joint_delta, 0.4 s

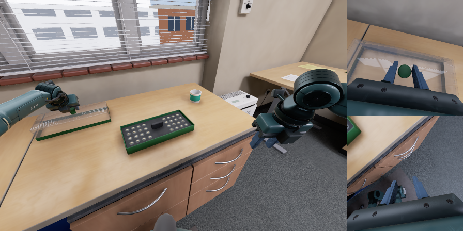R joints 86 74 -73 129 87 -95 54, 381 -292 893, 21 -2 -98, 0 -100 2, 41. L joints 83 40 -84 39 -114 49 -150, 721 501 828, 61 27 -75, 40 -92 -1, 37. Torso joints 260. Base. Head -3 36. Camera 117 -4 1204, 81 -4 -59, -5 -100 0

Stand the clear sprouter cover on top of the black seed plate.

L502501500502500502500463 B500500500
